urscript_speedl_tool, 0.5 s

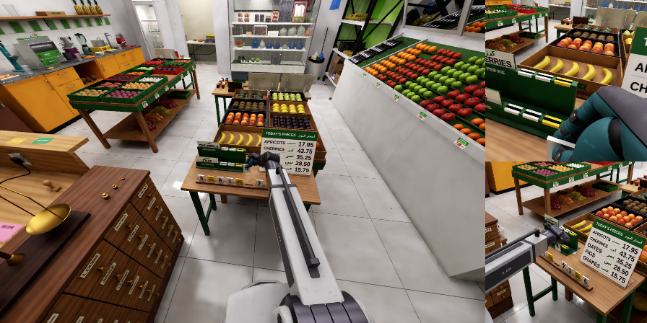R 25 676 688, -54 84 7, 12 0 99, 1, tips 15 39 122, 24 55 121, 6 55 123, -8 28 66, -17 30 58. Base. Camera 838, 0 68 73, 100 0 0

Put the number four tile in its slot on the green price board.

speedl(in_tool([0.170, 0.146, 0.041, 0.00, 0.00, 0.00]), a=5)
rq_move(255)
set_thumb([0.000, 0.000, 0.000])
set_index([0.000, 0.000, 0.000])
set_middle([0.000, 0.000, 0.000])
set_ring([0.000, 0.000, 0.000])
set_little([0.000, 0.000, 0.000])
set_base([0.000, 0.000, 0.000])
